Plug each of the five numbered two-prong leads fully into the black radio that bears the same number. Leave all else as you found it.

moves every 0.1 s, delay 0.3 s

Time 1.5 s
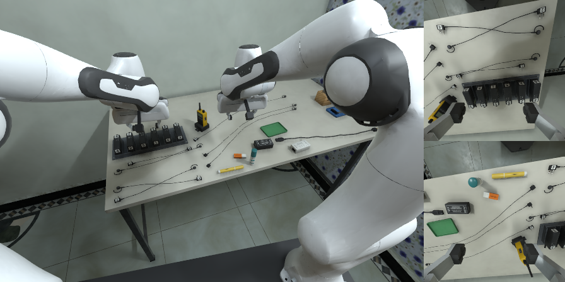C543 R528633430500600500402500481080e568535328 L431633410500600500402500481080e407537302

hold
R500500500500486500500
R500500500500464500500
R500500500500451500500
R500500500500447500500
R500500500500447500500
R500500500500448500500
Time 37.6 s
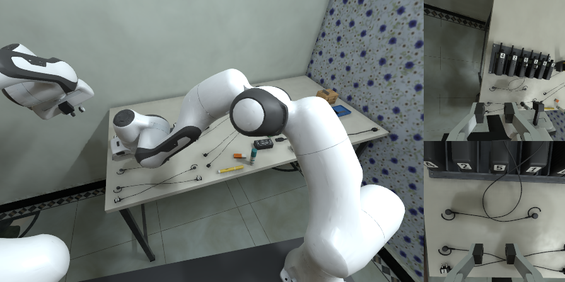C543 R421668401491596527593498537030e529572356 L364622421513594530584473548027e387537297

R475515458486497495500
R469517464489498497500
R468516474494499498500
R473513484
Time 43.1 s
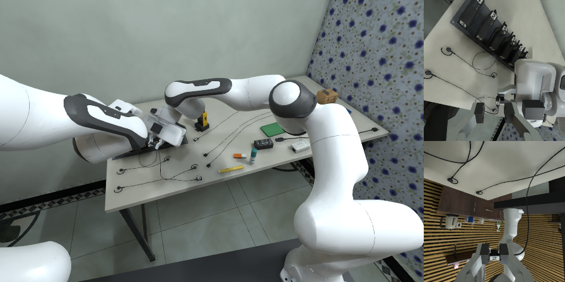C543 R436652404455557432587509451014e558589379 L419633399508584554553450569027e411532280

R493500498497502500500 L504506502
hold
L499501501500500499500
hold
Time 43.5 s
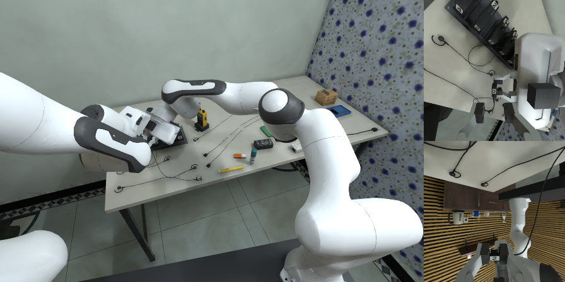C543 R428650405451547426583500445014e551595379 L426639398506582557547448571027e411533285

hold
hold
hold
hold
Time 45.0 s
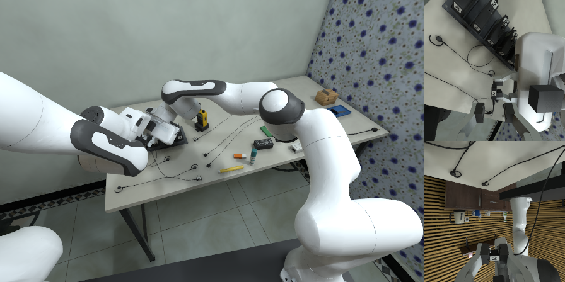C543 R428650405450547427583500444014e552595379 L426640399507582557548447570027e409533287

L500505502502501499500
L501507504
L501509506501501499500
L501509506
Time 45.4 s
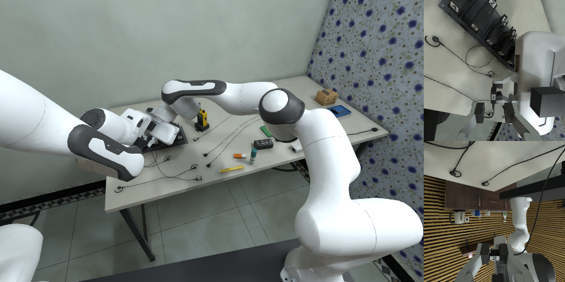C543 R428650405450547427583500444014e552595379 L426642400508581558548446569027e409534290

L501508504500501499474
R500500500 L502504501
L500502501
hold
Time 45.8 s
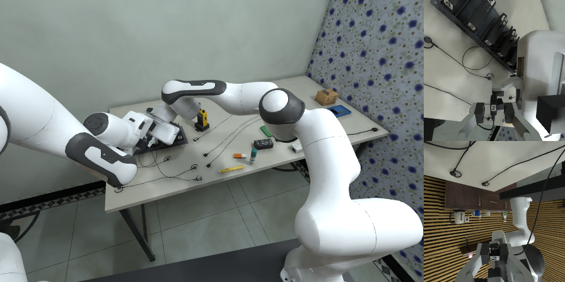C543 R428650405450547427583500444014e552595379 L427646403509580559548444568027e410536296

hold
hold
hold
hold
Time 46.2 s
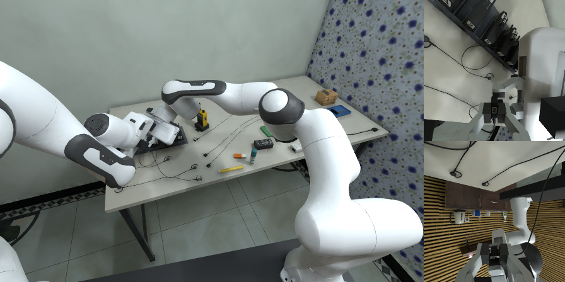C543 R428650405450547427583500444014e551595379 L427647403510580559548444567008e410536298

R500500500500499500517
hold
hold
hold
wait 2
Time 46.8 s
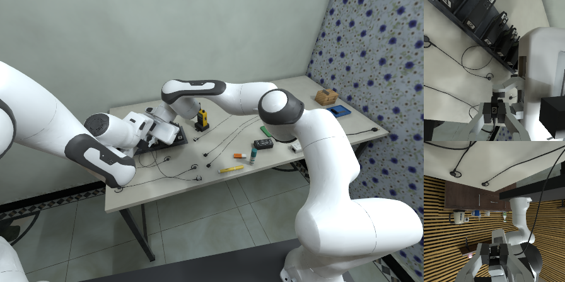C543 R428650405451547427583500444014e551596379 L427646403510580559548444568008e410536298

R502499501501500500500 L500498499
R506497505504499500500 L498492495
R510496509507497500500 L498488493
R509497506506497500500 L497490495
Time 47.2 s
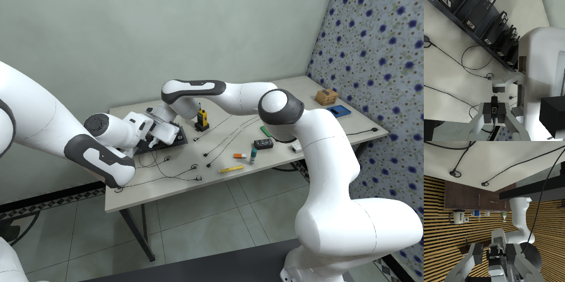C543 R428650405451547427583500444031e551596379 L427646403510580559548444567008e410536298

R508500503504498499500 L497494498
R507501501503499499500 L496494499
R506500501503499500500 L496493501
R507501501503498500500 L497493502501499501500e501498494
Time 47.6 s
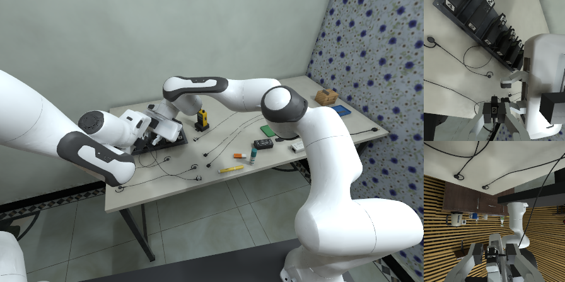C543 R432649407453553429585504447031e553593379 L426642401510580559548444567008e407534293

R507501502503498499500 L497494500e503499494
R507500502503499499500 L497497497500499500500e503499495
R506501501503499500500 L496498498499499500500e503499496
R507501501503499500500 L497496499e504499495
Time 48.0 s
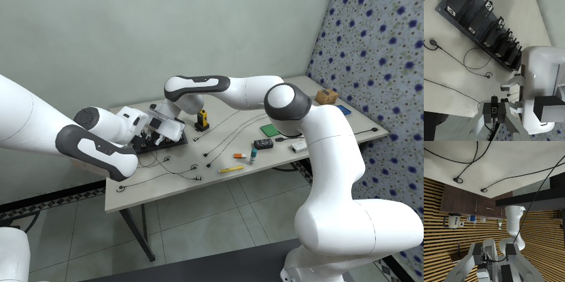C543 R434649408455556430586506449031e555591379 L425639401510580559549444567008e405533290

R509502501505498499500 L495494502e505499495
R519505499509495499500 L487492511e504500499
R529509497513492499500 L479493521499500502500e505502505
R532513495515491498500 L477498527497502504500e510504513
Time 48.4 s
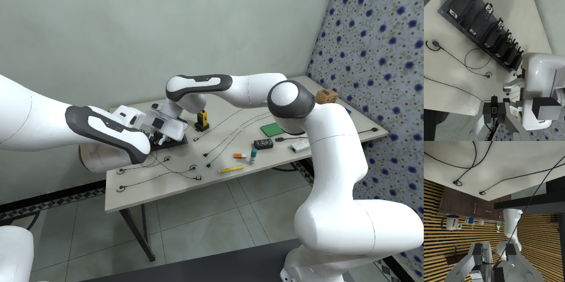C543 R437650408456559432587508451031e557588379 L423637400511579560548443567008e404533288

R531514493515491497500 L478503528497505506500e513506518
R531515492515491496500 L480508528495508509500e516508522
R530516492515490496500 L480510528494510511500e519511524
R528517490514489496500 L482510528494512512500e519513525
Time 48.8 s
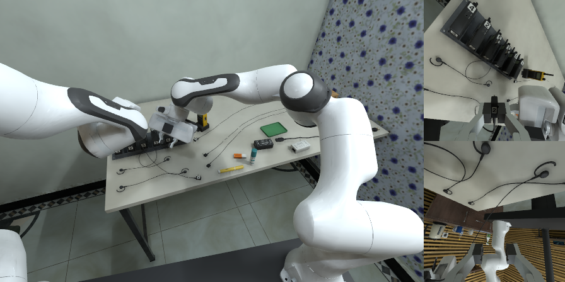C543 R450654407465573441592515465031e564580377 L414635410509582557552447567008e407533290

R528518490514490496500 L483513528493512512500e517515528
R527519490513490496500 L483516528492512511500
R527519490513489495500 L484517527492513510500
R526521490513488494500 L485520526492513510500
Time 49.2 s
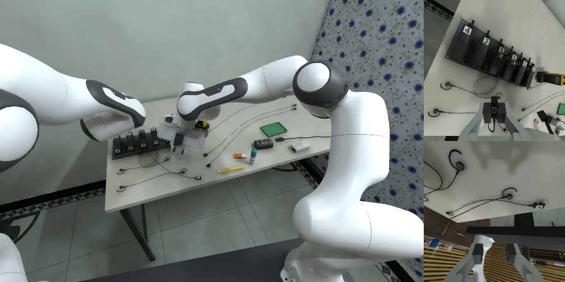C543 R463662403477586455597517483031e570570373 L406640422503588547570464561008e414538301

R525521489513488494500 L486521525492513509500
R523523490512489494500 L487523524492513509500e512527529
R520524491511490494500 L487526522493512508500
R513521493509491494500 L491529518494510507500
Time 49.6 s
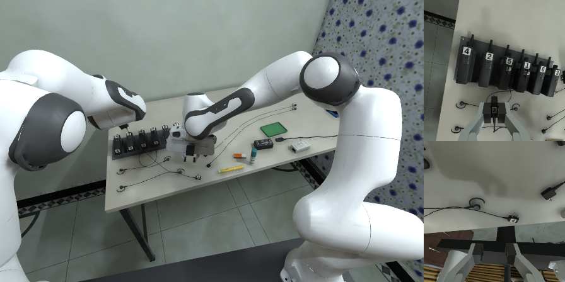C543 R475671399490595471599511503031e572562368 L399648434497594535585484549008e420547314

R507515497506493496500 L491530514496507505500
R503508499503497498500 L496526509498504502500e504521515
L498517504e507515509
L500508501e506508503
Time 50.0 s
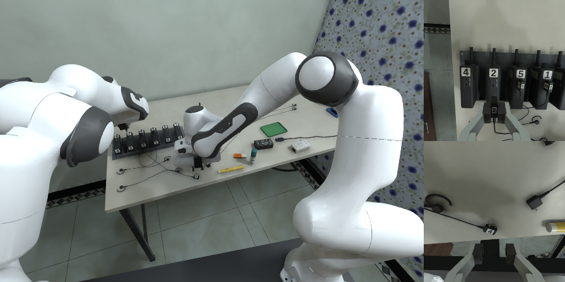C543 R482679396500599484598502518031e568559365 L394659442492596526593498537008e423559327

hold
hold
L500500500
L500501500
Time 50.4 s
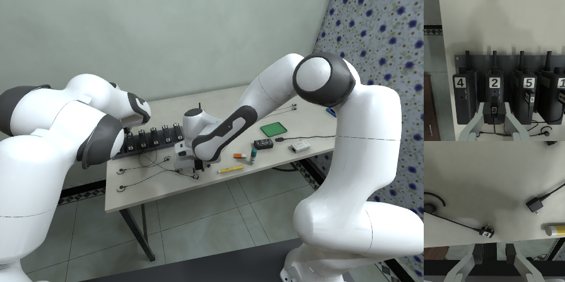C543 R483681395503599486598500520031e567559365 L393667444492597524594500533008e425566332

L500504499
L501507498
L501507498
L501504500
L500503500500501500500
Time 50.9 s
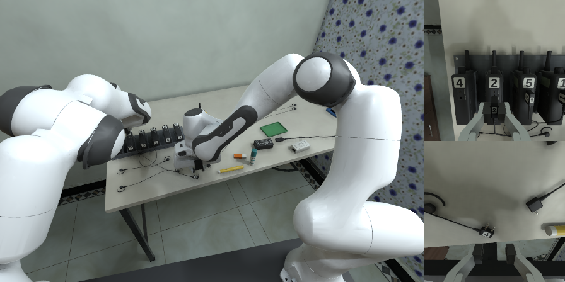C543 R483681395503599486598500520031e567559365 L393667444492597524594500533008e425566332

L499504500
L499504500
L501504500
hold
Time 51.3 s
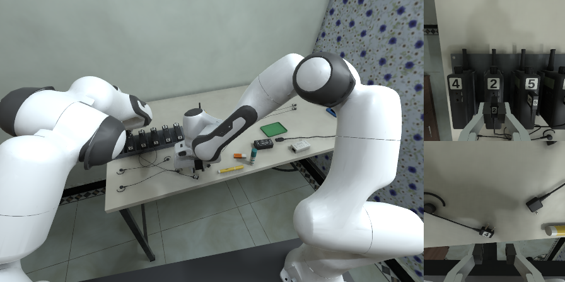C543 R483681395503599486598500520031e567559365 L393670444492597524594500533008e426567332

L501502500
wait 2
L501505500
L500508500
L500511500500500500500
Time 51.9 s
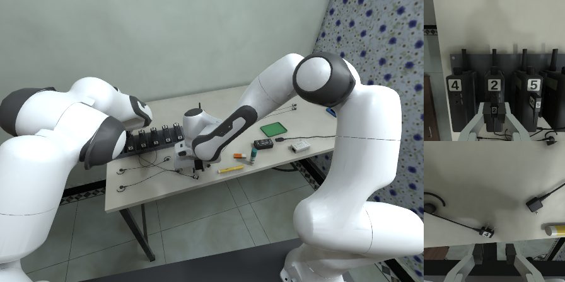C543 R483681395503599486598500520031e567559365 L393671444492597524595500533008e426568333

L500512500
L501513499
L500513499
L500507499
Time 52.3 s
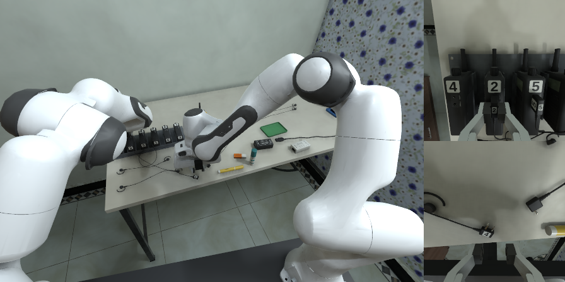C543 R483681395503599486598500520031e567559365 L393672444492597525595500533008e425568333

L500503499
L500502499
hold
hold
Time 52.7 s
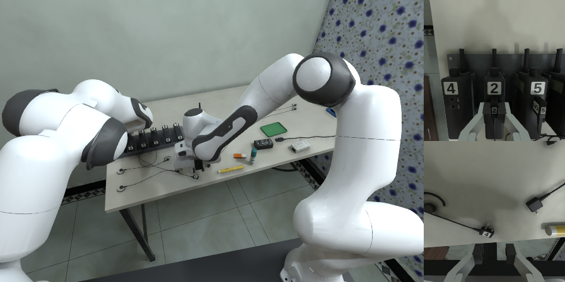C543 R483681395503599486598500520031e567559365 L393673444491596525595500533008e426569334

L500500500
L500499500
hold
hold
L500499500500500500518
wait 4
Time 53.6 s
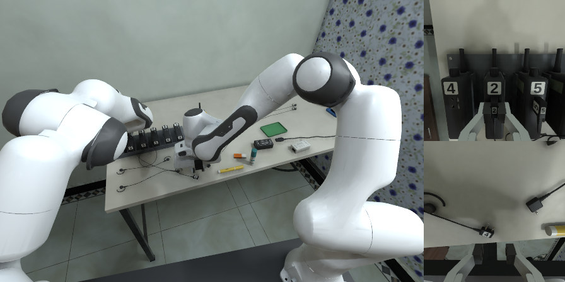C543 R483681395503599486598500520031e567559365 L393673444491597525595500533008e426569334

hold
R500499500500501500500 L500494499501502501500
R500497500500503500500 L501484499502504503500
R500494500500506500500 L502471496504508505500
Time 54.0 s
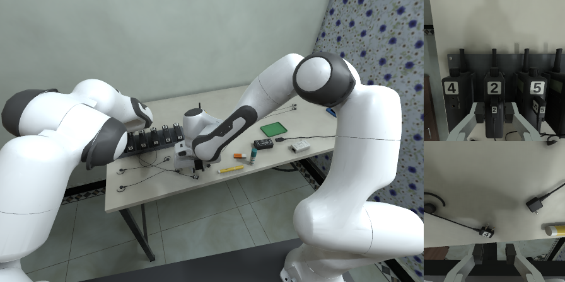C543 R483681395503599486598500520031e567559365 L393673444491597525595500533026e426569334

R500492500500508500500 L504461492506512508500
R499490500500509500500 L504455486508513509500
R499490501500510500500 L507456480507513510500
R498493502500510500500 L508460476507513511500
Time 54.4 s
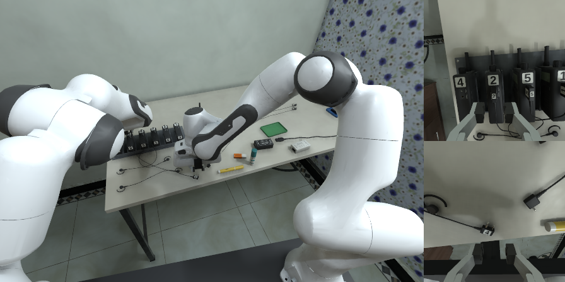C543 R483680395502599486599500513031e567558364 L393664443488595530597504524026e426564330

R497496503500510500500 L510463472506513511500
R497502503500510500500 L511466469506513512500e496472459
R498507502500509500500 L512468466506512512500e495475457
R498509501500509500500 L513473466505511511500e498480457
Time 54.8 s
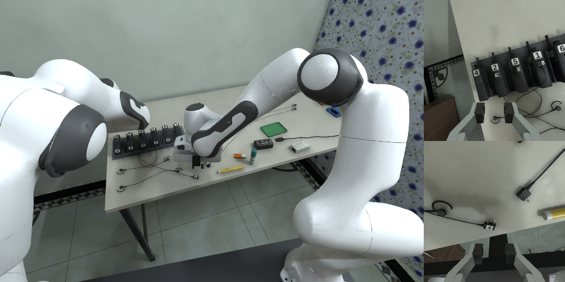C543 R482676396499599486600500498031e568555361 L397645433482588544598518504026e427550315

R499508501500508500500 L512478467505510511500e505487460
R499508500500507500500 L511481468504509511500
R500507500501506500500 L513480466504510512500
R500505500501505500500 L514480464505510513500
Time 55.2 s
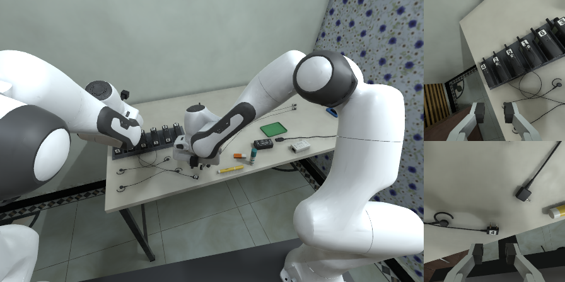C543 R481679397497599486599500483031e566556362 L402631419476580556593535489026e426539296

R500502499500503500500 L511483468504508511500
L509487477503505509500
R500501501 L504493488502502505500
hold
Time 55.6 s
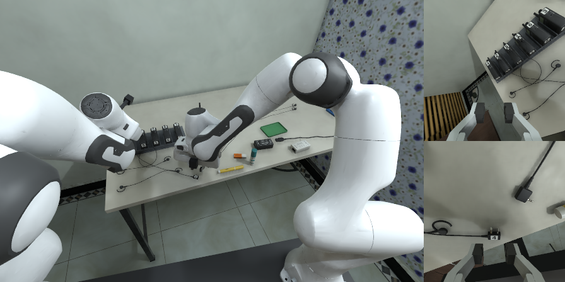C543 R481681397496599487597500475031e565557363 L408623403472571565582552478026e434538277

L499499500
L500499500
hold
R500500500
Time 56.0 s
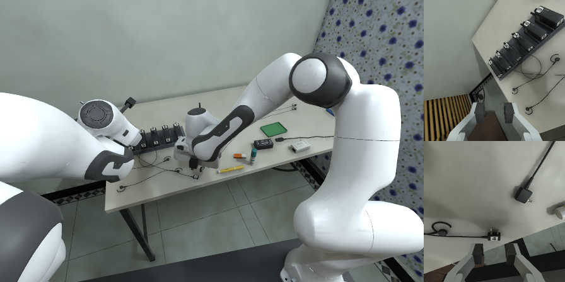C543 R481682397496599487597500474031e565558363 L410621399470568567578558477026e438540268

hold
L500501500
hold
hold
hold
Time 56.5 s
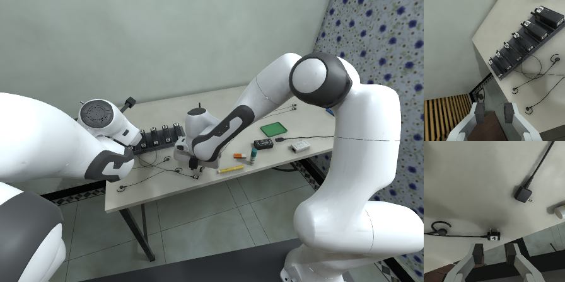C543 R481682397496599487597500475031e565558363 L410621399470568567578558477026e438540268

R500505500
R500511500
R500514500
R500513501
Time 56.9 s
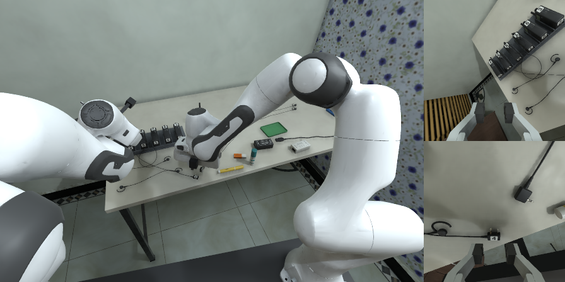C543 R481682397496599487597500474031e565558363 L410621399470568567578558477026e439540268

R500511500
R500509499
hold
hold
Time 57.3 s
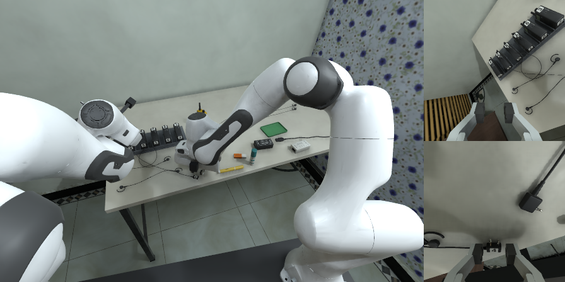C543 R481688397496599486597500475031e563561365 L410621399470568567578558477026e439540268

R499500500
R499500500500500500470
R500501500
hold
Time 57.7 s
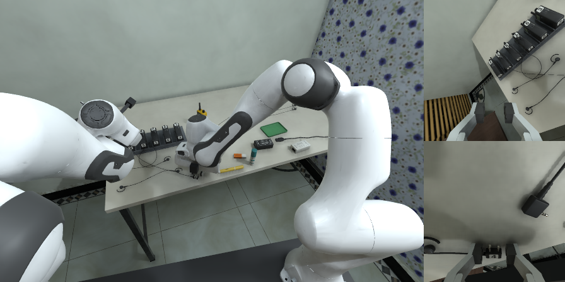C543 R481689397496599487597500474031e563562366 L410621399470568567578558477026e439540268

hold
hold
hold
hold
hold
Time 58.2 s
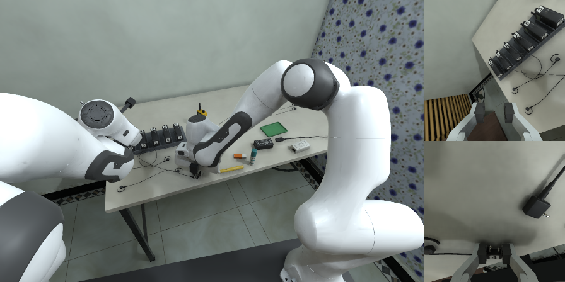C543 R481689397496599487597500474014e563562366 L410621399470568567578558477026e439540268

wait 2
R500493500497498499500 L505502495499502501500
R501486500495495498500 L512505490498505503500
R503478501492491497500 L520508485498507504500
R505473501489489496500 L525510482498509504500
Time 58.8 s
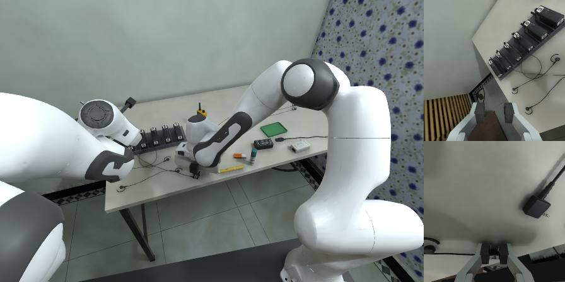C543 R481689397496599487597500474014e563562366 L410621399470568567578558477026e439540268

R506469503487489496500 L529511482498510504500
R505469504486489496500 L530512484498510504500
R505470505486489496500 L531512486498510504500
R504470504486489497500 L532512488498510504500
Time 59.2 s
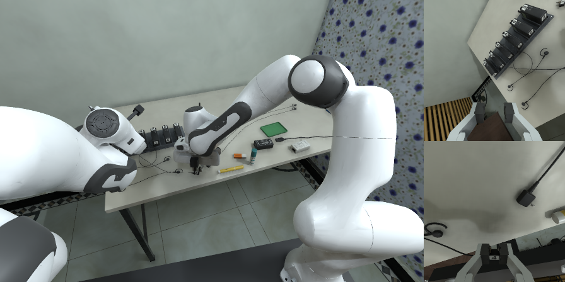C543 R482681397503597476599494487014e566561366 L418624393474568568572561467026e439540262

R501469504486489498500 L533512490498510504500
R498470504486489498500 L533512493498510504500
R490472502485489498500 L533511496498510504500
R484475501485490498500 L534511498498510504500
